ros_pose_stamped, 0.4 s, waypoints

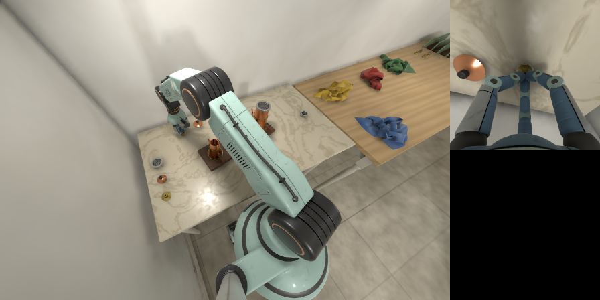R 615 178 33, -1 0 -100, 16 99 0, 2, tips 0 -9 146, 9 4 146, -8 4 147. Base. Camera 30 181 701, 47 -22 -86, -42 -91 0
pose: {position: {x: 0.6152, y: 0.1779, z: 0.0328}, orientation: {x: -0.082, y: -0.997, z: -0.001, w: 0.003}}
gripper: {position: 0.0024}
thumb: {thumb_x: 0.0000, thumb_y: -0.0092, thumb_z: 0.1461}
index: {index_x: 0.0086, index_y: 0.0044, index_z: 0.1465}
middle: {middle_x: -0.0076, middle_y: 0.0041, middle_z: 0.1466}
base: {forward: 0.0000, left: 0.0000, turn_left: 0.000}

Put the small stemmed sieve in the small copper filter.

pose: {position: {x: 0.6092, y: 0.1748, z: 0.0483}, orientation: {x: -0.082, y: -0.997, z: -0.001, w: 0.003}}
gripper: {position: 0.0000}
thumb: {thumb_x: 0.0000, thumb_y: -0.0046, thumb_z: 0.1434}
index: {index_x: -0.0008, index_y: -0.0005, index_z: 0.1411}
middle: {middle_x: 0.0014, middle_y: -0.0004, middle_z: 0.1419}
base: {forward: 0.0000, left: -0.0002, turn_left: 0.000}
